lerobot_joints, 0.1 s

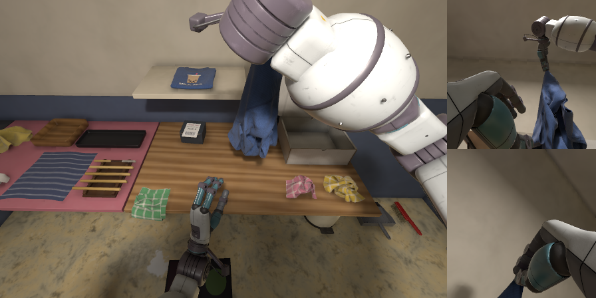R joints 89 30 -53 130 -12 -107 55, 692 -101 1440, 81 -25 -52, 50 -15 85, 0, tips 20 50 153, 29 61 154, 6 60 154. L joints 2 4 -18 104 4 47 20, 546 7 972, 85 -48 18, -1 -36 -93, 44, tips 21 -26 153, 30 -91 155, 6 -90 154. Torso joints 524. Base. Head 0 43. Camera 165 0 1504, 73 0 -68, 0 -100 0
{"right_j1.pos": 88.8, "right_j2.pos": 29.9, "right_j3.pos": -53.1, "right_j4.pos": 129.7, "right_j5.pos": -11.5, "right_j6.pos": -106.9, "right_j7.pos": 54.9, "right_grip.pos": 0, "right_thumb_x.pos": 19.7, "right_thumb_y.pos": 49.8, "right_thumb_z.pos": 153.3, "right_index_x.pos": 29.3, "right_index_y.pos": 61.4, "right_index_z.pos": 154.5, "right_middle_x.pos": 5.6, "right_middle_y.pos": 59.5, "right_middle_z.pos": 153.9, "left_j1.pos": 1.7, "left_j2.pos": 3.6, "left_j3.pos": -18.3, "left_j4.pos": 103.6, "left_j5.pos": 3.5, "left_j6.pos": 46.8, "left_j7.pos": 19.7, "left_grip.pos": 37, "left_thumb_x.pos": 21.1, "left_thumb_y.pos": -25.8, "left_thumb_z.pos": 153.5, "left_index_x.pos": 29.9, "left_index_y.pos": -90.5, "left_index_z.pos": 155.0, "left_middle_x.pos": 5.6, "left_middle_y.pos": -90.0, "left_middle_z.pos": 154.4, "t1.pos": 524.3, "forward.pos": 0.0, "left.pos": 0.0, "turn_left.pos": 0.0, "pan.pos": 0.0, "tilt.pos": 43.1}

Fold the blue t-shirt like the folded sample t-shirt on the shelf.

{"right_j1.pos": 88.7, "right_j2.pos": 30.0, "right_j3.pos": -53.1, "right_j4.pos": 129.7, "right_j5.pos": -11.5, "right_j6.pos": -106.9, "right_j7.pos": 54.9, "right_grip.pos": 0, "right_thumb_x.pos": 22.6, "right_thumb_y.pos": 65.3, "right_thumb_z.pos": 148.1, "right_index_x.pos": 28.8, "right_index_y.pos": 50.9, "right_index_z.pos": 150.3, "right_middle_x.pos": 6.5, "right_middle_y.pos": 55.7, "right_middle_z.pos": 152.5, "left_j1.pos": 3.5, "left_j2.pos": 6.1, "left_j3.pos": -20.7, "left_j4.pos": 102.0, "left_j5.pos": 4.0, "left_j6.pos": 50.5, "left_j7.pos": 11.2, "left_grip.pos": 37, "left_thumb_x.pos": 21.2, "left_thumb_y.pos": -25.6, "left_thumb_z.pos": 153.5, "left_index_x.pos": 29.8, "left_index_y.pos": -90.6, "left_index_z.pos": 154.9, "left_middle_x.pos": 5.6, "left_middle_y.pos": -90.0, "left_middle_z.pos": 154.4, "t1.pos": 524.7, "forward.pos": 0.0, "left.pos": 0.2, "turn_left.pos": 0.0, "pan.pos": -0.2, "tilt.pos": 43.1}
